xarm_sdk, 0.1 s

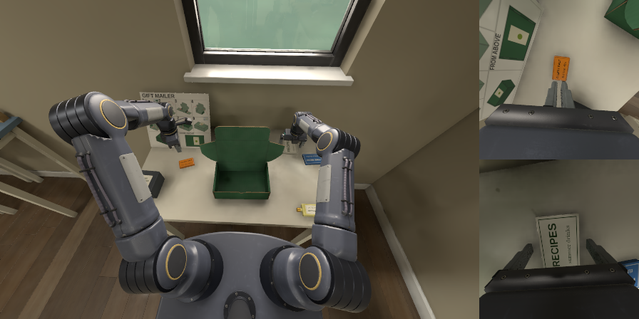R 699 -254 17, 14 0 -99, -3 -100 0, 108. L 541 332 129, 1 -1 -100, -92 -39 -1, 7. Base. Head 3 54. Camera 47 4 750, 58 4 -81, 6 -100 0
right.set_servo_cartesian([698.9, -254.1, 16.6, -179.9, -8.1, -1.9])
right.set_gripper_position(835)
left.set_servo_cartesian([540.7, 332.2, 129.3, -179.3, -0.6, -67.1])
left.set_gripper_position(57)
base.move(0.0, 0.0, 0.0)
head.move(3.5, 54.0)

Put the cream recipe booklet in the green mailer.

right.set_servo_cartesian([699.4, -253.5, 16.3, -179.9, -8.1, -1.9])
right.set_gripper_position(580)
left.set_servo_cartesian([538.5, 327.2, 105.3, -180.4, -0.3, -69.1])
left.set_gripper_position(366)
base.move(0.0, -0.1, 0.0)
head.move(3.4, 54.0)
